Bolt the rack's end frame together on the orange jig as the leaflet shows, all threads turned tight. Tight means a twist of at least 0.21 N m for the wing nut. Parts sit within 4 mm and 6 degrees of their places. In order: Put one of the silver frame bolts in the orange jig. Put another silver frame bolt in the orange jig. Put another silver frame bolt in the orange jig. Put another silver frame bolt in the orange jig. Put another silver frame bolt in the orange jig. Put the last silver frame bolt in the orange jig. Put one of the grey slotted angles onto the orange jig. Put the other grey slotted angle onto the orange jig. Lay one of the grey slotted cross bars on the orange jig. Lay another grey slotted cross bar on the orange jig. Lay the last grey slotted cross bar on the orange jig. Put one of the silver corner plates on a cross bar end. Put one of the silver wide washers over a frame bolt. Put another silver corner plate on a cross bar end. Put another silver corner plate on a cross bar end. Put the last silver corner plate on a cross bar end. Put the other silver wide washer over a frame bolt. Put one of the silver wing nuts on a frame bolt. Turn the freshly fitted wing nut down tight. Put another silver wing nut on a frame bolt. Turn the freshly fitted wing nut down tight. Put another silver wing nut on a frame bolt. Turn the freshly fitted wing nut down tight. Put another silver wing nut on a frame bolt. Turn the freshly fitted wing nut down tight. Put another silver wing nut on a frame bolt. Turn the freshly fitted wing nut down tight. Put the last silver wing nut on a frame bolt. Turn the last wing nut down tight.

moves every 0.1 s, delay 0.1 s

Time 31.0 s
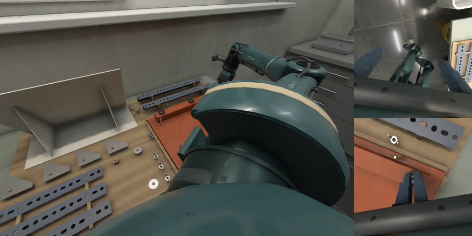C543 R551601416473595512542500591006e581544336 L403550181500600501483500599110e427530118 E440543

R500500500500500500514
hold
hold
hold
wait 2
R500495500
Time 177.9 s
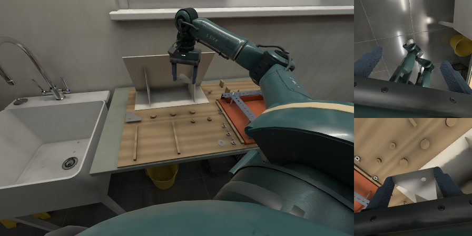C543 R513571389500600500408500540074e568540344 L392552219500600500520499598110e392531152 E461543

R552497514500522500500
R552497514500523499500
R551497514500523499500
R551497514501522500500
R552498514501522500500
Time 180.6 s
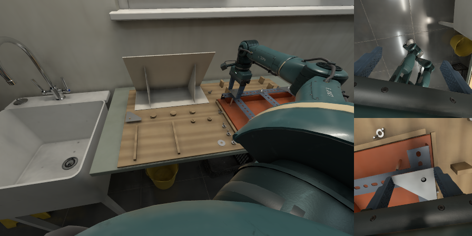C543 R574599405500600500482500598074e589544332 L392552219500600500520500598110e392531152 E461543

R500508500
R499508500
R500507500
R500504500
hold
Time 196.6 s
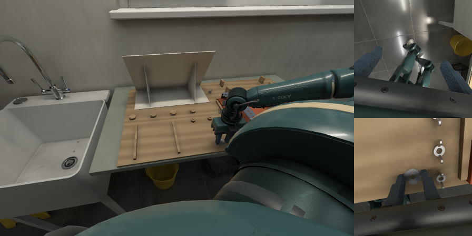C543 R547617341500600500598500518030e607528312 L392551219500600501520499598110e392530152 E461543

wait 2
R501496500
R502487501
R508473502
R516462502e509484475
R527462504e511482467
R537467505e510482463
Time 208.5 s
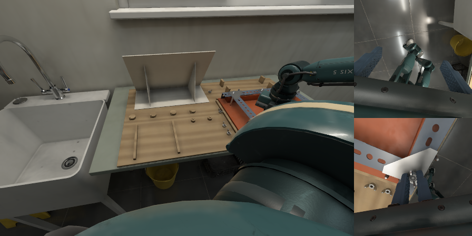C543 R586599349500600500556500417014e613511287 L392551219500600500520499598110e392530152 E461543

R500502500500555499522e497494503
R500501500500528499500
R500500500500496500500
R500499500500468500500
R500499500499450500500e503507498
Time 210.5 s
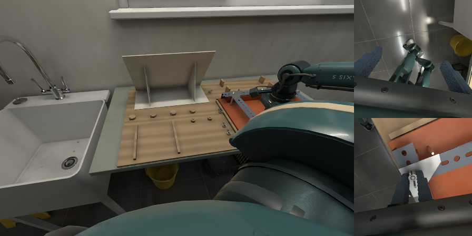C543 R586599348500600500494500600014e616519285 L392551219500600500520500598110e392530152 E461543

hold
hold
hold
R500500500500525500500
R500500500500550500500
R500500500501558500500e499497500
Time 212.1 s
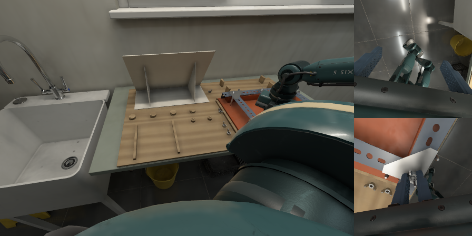C543 R586599348499600500556500417014e613511287 L392550219500600500520499598110e392530152 E461543

R501501500500554499522
R500501500500527499500
R500500500500496500500
R500500500500468500500e503506497
R500500500500449500500
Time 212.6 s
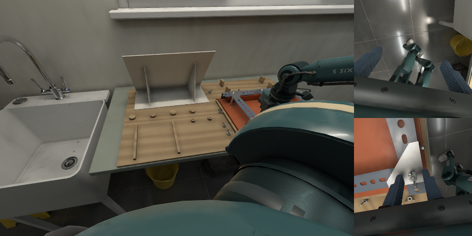C543 R586599348500600500534500406036e613511287 L392551219500600500520500598110e392530152 E461543

R500500500499442500500
R500500500499441500500e503508499
R500500500500441500500
R500500500500441500500
R500500500499441500500e503507498
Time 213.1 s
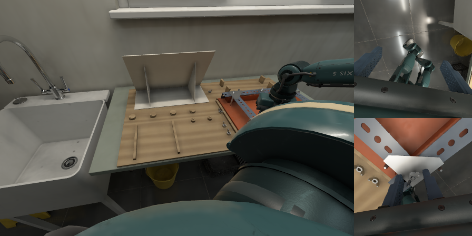C543 R586599348500600500599500489036e614514286 L392550219500600500520500598110e392530152 E461543

R500500500499441500500
R500500500500441500500
R500499500500441501500e503506496
R500499500499441500500
R500500500499440500463
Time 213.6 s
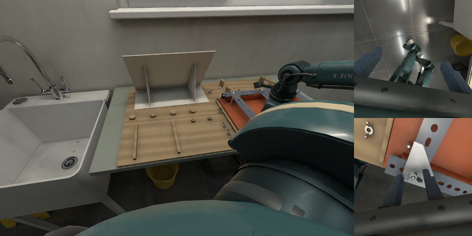C543 R586599348500600500553500585036e615518285 L392550219500600500520499598110e392530152 E461543

R500501500500441500500e502506498
R500500500500445500500
R500500500500465500500
hold
hold
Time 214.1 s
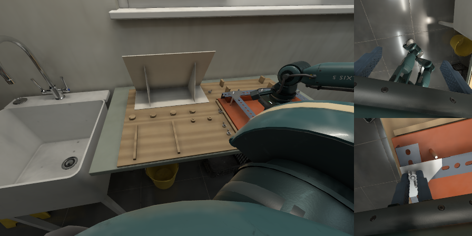C543 R586599348500600501480500598014e616519284 L392551219500600500520500598110e392530152 E461543

hold
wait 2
R500500500500525500500
R500500500500550500500e499498501
R500500500500558500500
R500500500501559500500
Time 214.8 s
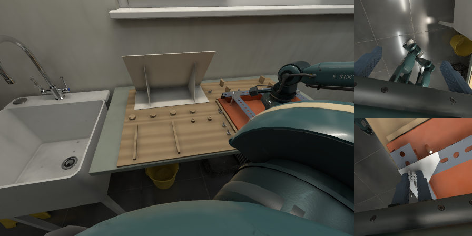C543 R586599348500600500528500596014e615518285 L392550219500600500520500598110e392530152 E461543

R500500500501559500500e499496501
R500500500501559500500
R500500500500559500500
R500500500500560500500e498496502
R500501500500560499500
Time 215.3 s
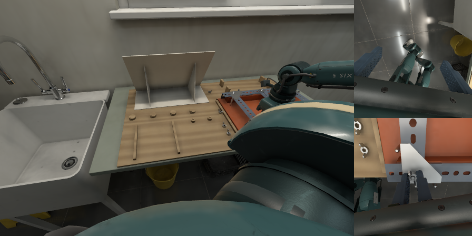C543 R586599348500600500599500517014e614515286 L392551219500600500520500598110e392530152 E461543

R500501500501559499500
R500501500501559499500e498494501
R500501500500559500500
R501501500500559500500
R501501500500554500523
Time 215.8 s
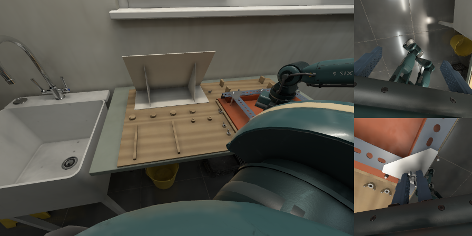C543 R586599348500600500558500419014e613512287 L392551219500600500520500598110e392530152 E461543

R501501500500528500500
R500500500500496500500e501504499
R500500500500468500500e503507498
R500500500499449500500
R500500500499442500500e503507499
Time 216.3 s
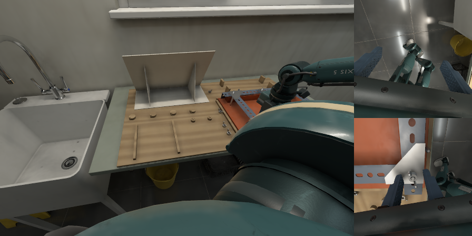C543 R586599348500600500555500416037e613512287 L392551219500600500520499598110e392530152 E461543

R500500500500441500500
R500500500500440500500
R500500500500440500500e503507497
R500500500500441500500
R500500500499441500500
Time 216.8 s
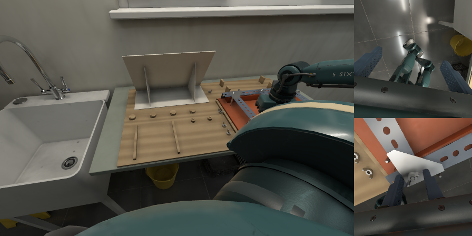C543 R586599348500600500599500513037e615516285 L392551219500600500520500598110e392530152 E461543

R500499500499441500500e502506499
R500500501500441500500
R500500500500441500500
R500500500499441500463e503506497
R500500500499441500500
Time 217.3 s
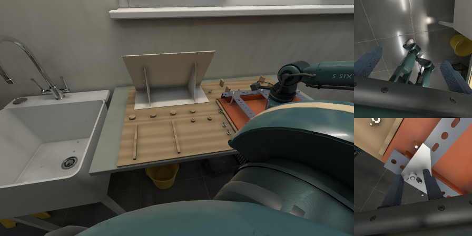C543 R586599348501600500531500595037e616519285 L392550219500600500520500598110e392530152 E461543

R500500500499445501500
R500500500500466500500
R500500500500488500500
hold
hold
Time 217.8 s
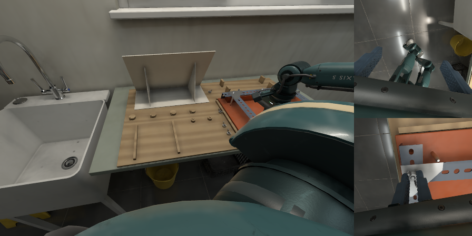C543 R586599348500600500468500595014e616519285 L392551219500600500520500598110e392530152 E461543

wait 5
R500500499
hold
hold
R500500499500525500500e500501500
R500500499500550500500
R500500499500559500500
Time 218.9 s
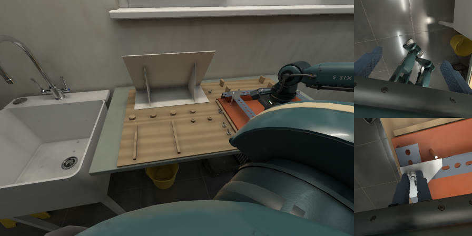C543 R586599348500600500504500600014e616519284 L392550219500600500520500598110e392530152 E461543

R500500500500559500500e499496501
R500501500500559500500
R500501499500559500500
R500501499500560499500e499495500
R500501499500560499500
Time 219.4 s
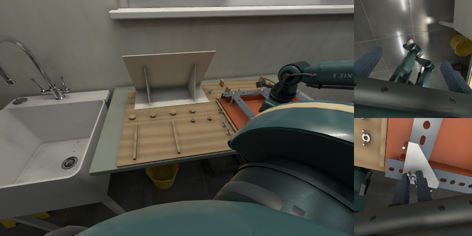C543 R586599348500600500592500539014e615516285 L392551219500600500520500598110e392530152 E461543

R500501499500559500500
R500501499500559500500e498495502
R500501499500559500500
R500501499500559500500
R500501499500559500500e497494503
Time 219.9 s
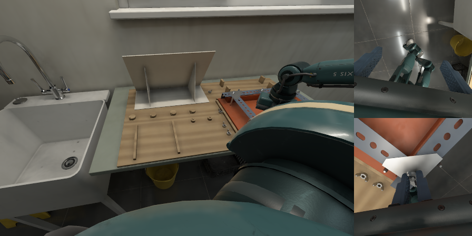C543 R586599348499600501576501435014e613513286 L392551219500600500520500598110e392530152 E461543

R500501499499554499523
hold
R500500500500496500500
R500500501500467500500e503506497
R500500500500449500500
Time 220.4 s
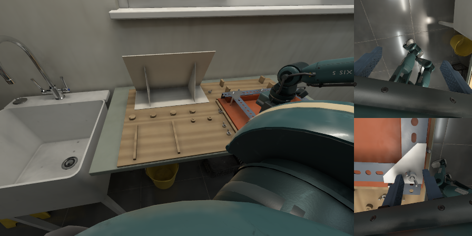C543 R586600348500600500557500418037e613512287 L392551219500600500520500598110e392530152 E461543

R500500501500442500500
R501499500499441500500e503507498
R500500500499441500500
R500500500500441501500
R500500500500441500500e503506496
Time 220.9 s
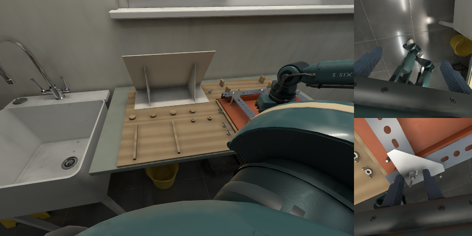C543 R586600348500600500599500515037e614515286 L392550219500600500520500598110e392530152 E461543

R500500500500441500500
R500500500499441500500
R500500500499441500500e502506499
R500500500500441500500
R500500500500441500463
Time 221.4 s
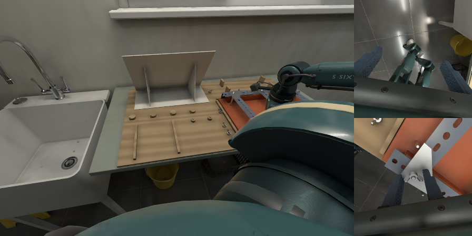C543 R586600348500600500530500596037e616518285 L392550219500600500520500598110e392530152 E461543

R500500501499441500500e502505499
R500500501499445500500
R500500500500466500500
R500500499500488500500
hold
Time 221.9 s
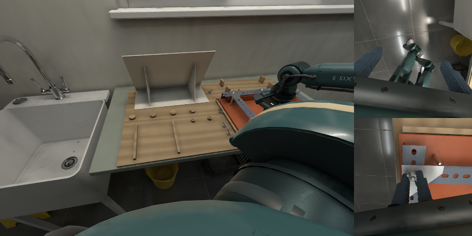C543 R586600348500600501456500590014e616520284 L392550219500600500520500598110e392530152 E461543

hold
R500500499500525500500
R500500499500550500500e499498501
R500500499500559500500
R500500499500560500500
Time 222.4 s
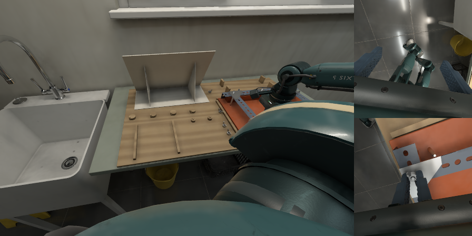C543 R586599348500600500514500599014e616518285 L392550219500600500520500598110e392530152 E461543

R500500499500559500500e499497501
R500500499500560500500
R500500499500560500500
R500500499500560500500e499495501
R500500499500560500500
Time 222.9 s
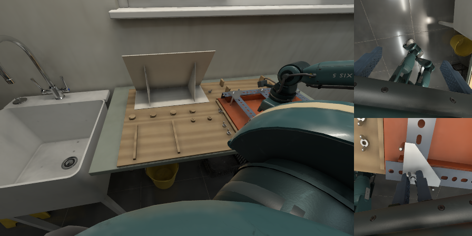C543 R586600348500600500595500531014e615516285 L392550219500600500520500598110e392530152 E461543

R500500499500559500500
R500500499500559500500e498496501
R500500499500559499500
R500500499500559499500
R500500499500554500523
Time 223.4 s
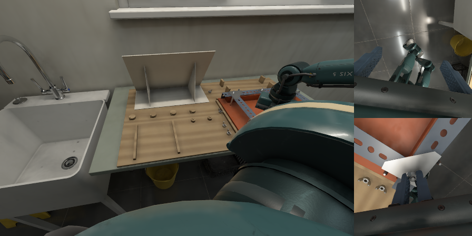C543 R586600348500600500569500428014e613513286 L392550219500600500520500598110e392530152 E461543

hold
R500500500500496500500e501504500
R500500501500467500500e503507499
R500500501500449500500
R500500500499442500500e503506498
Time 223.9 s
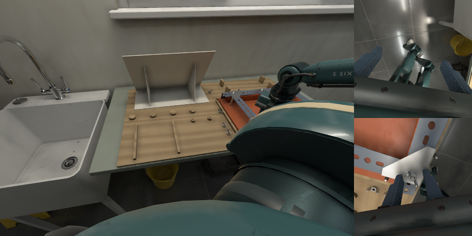C543 R586600348500600500581500442037e614514286 L392551219500600500520500598110e392530152 E461543

R500500499499441500500
R500500500500441500500
R501500500500441500500e502506498
R501500500500441500500
R500500501500441500500e503507497
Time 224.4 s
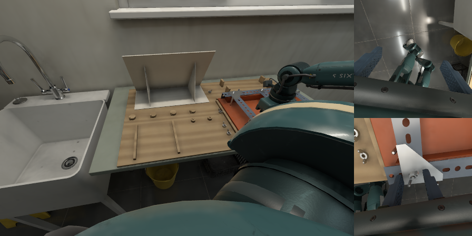C543 R586600348500600500588500548037e615516285 L392550219500600500520500598110e392530152 E461543

R500500500499441500500
R500500500499441500500
R500500500500441500500e501504499
R499500500500441500463
R500500500499441500500e502506499
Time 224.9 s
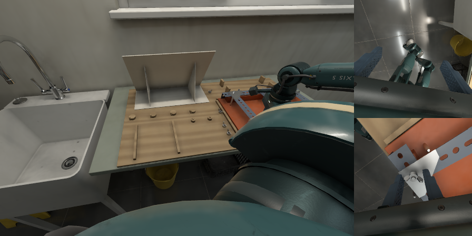C543 R586600348500600500495500600035e616519285 L392551219500600500520500598110e392530152 E461543

R500500500499445500500
R500500500499465500500
hold
hold
hold
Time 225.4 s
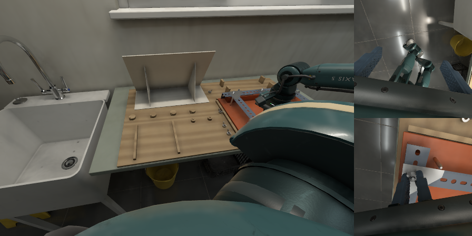C543 R586600348500600500445500584014e616520285 L392551219500600500520500598110e392530152 E461543

hold
R500500499500500500500
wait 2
R500500499500525500500
R500500499500550500500e500500500
R500500499500558500500
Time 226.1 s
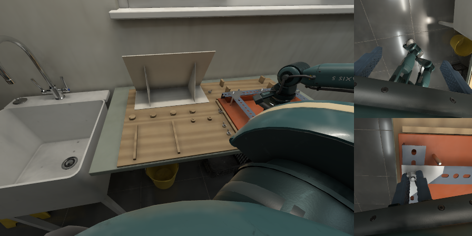C543 R586600348500600500479500598014e616520284 L392551219500600500520500598110e392530152 E461543

R500500499500559500500
R500500499500559500500
R500500499500560500500e499496500
R500500499500560500500
R500500499500559500500
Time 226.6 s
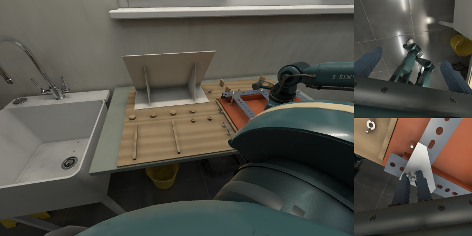C543 R586600348500600500579500561014e615517285 L392550219500600500520500598110e392530152 E461543

R500500499500559500500e498495502
R500500499500559499500
R500500499500559499500e498495502
R500500499500560500500
R500500499500559500500
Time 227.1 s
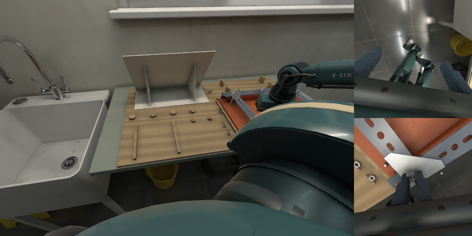C543 R586600348500600500590500456014e614514286 L392551219500600500520500598110e392530152 E461543

R500500499500554500523e498495502
R500500499500527500500
R500500499499496500500
R500500500499468500500
R500500501500449500500
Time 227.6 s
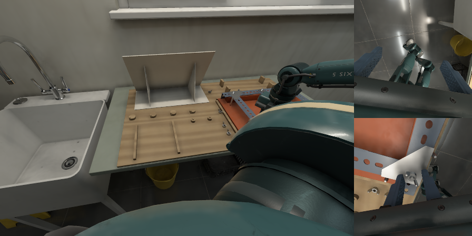C543 R586600348500600500576500435037e614513286 L392551219500600500520500598110e392530152 E461543

R501500500500442500500e503508497
R500500500500441500500
R500500501500441500500
R500500500500441500500e502506499
R500500500500441500500
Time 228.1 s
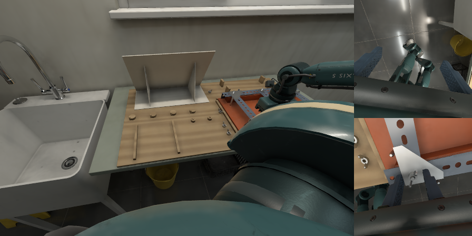C543 R586600348500600500592500539037e615517285 L392551219500600500520500598110e392530152 E461543

R500500500499441500500
R500500500499441500500e502506499
R500500500500441500500
R500500500500441500500
R500500500499441500463e502506498
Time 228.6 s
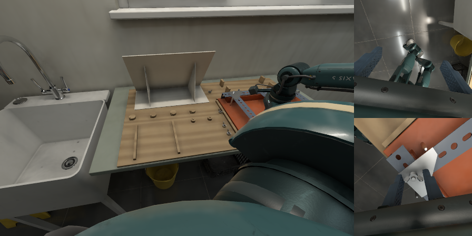C543 R586600348500600500505500600037e616519285 L392551219500600500520500598110e392530152 E461543

R500500501499441500500
R500500500499445500500
R500500500500465500500
hold
hold
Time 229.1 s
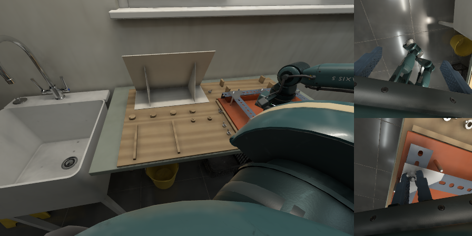C543 R586600348500600501435500576014e616520284 L392550219500600500520500598110e392530152 E461543

hold
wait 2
R500500499500525500500e500501500
R500500499500550500500
R500500499500558500500
R500500499500559500500e499496501
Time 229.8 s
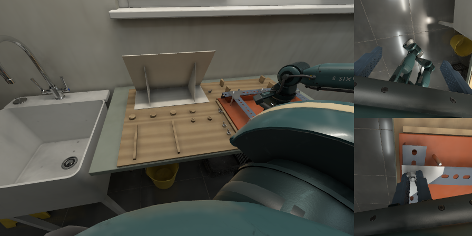C543 R586600348500600500478500597014e616519285 L392550219500600500520500598110e392530152 E461543

R500500499500559500500
R500500499500559500500
R500500499500559500500e499497501
R500500499500559500500
R500500499500559500500
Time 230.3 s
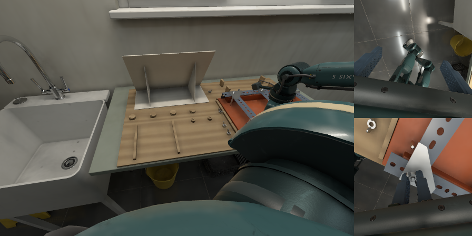C543 R586600348500600500578500563014e615517285 L392550219500600500520500598110e392530152 E461543

R500500499500559499500e498495502
R500500499500559499500
R500501499500559500500
R500501499500560500500e498495502
R500501499500554500523
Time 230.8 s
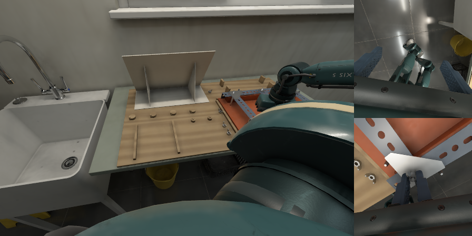C543 R586600348500600500590501457014e614514286 L392550219500600500520500598110e392530152 E461543

hold
R500500500499496500500
R500499501499467500500
R500500501500449500500e503507498
R500500500500442500500
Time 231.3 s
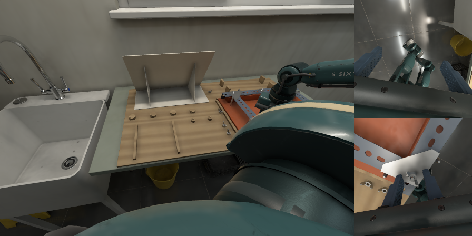C543 R586600348500600500589500454037e614515286 L392550219500600500520500598110e392530152 E461543

R500500500500441500500
R500500500500441500500e502506498
R500500500500441500500
R500500500499441500500
R500500500499441500500e502505499
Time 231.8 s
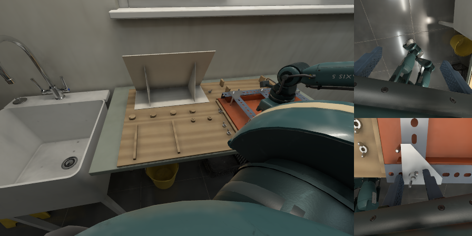C543 R586600348500600500580500560037e615517285 L392550219500600500520500598110e392530152 E461543

R500500500500441500500
R500500500500441500500e502506498
R500500500499441500500
R500500500499441500463e502505498
R500500500499441500500
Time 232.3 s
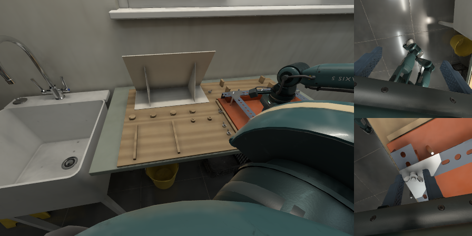C543 R586600348501600500481500598037e616520285 L392551219500600500520500598110e392530152 E461543

R500500500499445500500
R500500500500465500500
hold
hold
hold
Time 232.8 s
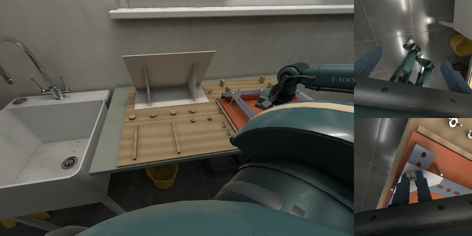C543 R586600348500600501426500567014e616520284 L392551219500600500520500598110e392530152 E461543

hold
hold
R500500500500525500500e501502499
R500500500500550500500
R500500500500558500500
R500500499500558500500e499496501
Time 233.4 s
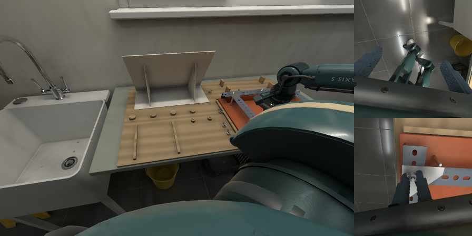C543 R586600348500600500476500597014e616520285 L392551219500600500520500598110e392530152 E461543

R501500499501559500500
R501500499501559500500
R500500499500560500500e499497501
R500500499500560500500
R500500499500559500500
